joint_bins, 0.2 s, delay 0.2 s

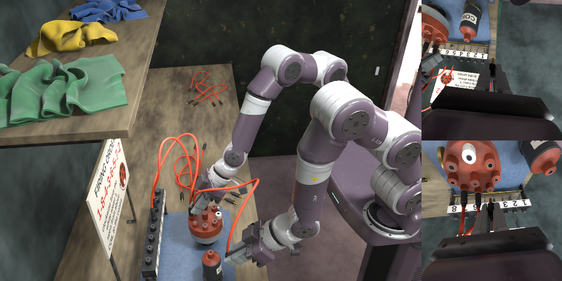R joints -24 33 24 98 44 -13 -29, 544 -16 1011, 58 8 -81, -13 99 1, 14. L joints 12 24 17 136 -25 -44 1, 460 207 1054, 72 -15 -68, 21 98 0, 14. Torso joints 810. Base. Camera 507 777 1831, -2 -81 -58, -100 7 -6

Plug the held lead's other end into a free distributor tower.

128 130 133 123 121 126 135 1 128 128 128 128 128 128 128 1 128 128 128 128
